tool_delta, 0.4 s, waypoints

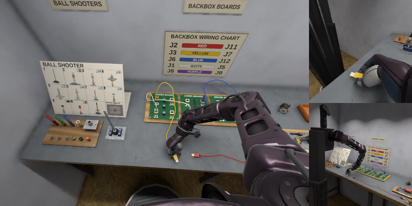R 100 692 186, 17 79 -59, -96 1 -26, 5, tips 13 28 105, 13 53 105, 5 37 62, -8 34 55, -18 33 50. Base. Camera 1526, 0 81 59, 100 0 0

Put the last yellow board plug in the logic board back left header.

R508500489500500500495t503523490i504478491m500500496r500500496l501501497 B500500500
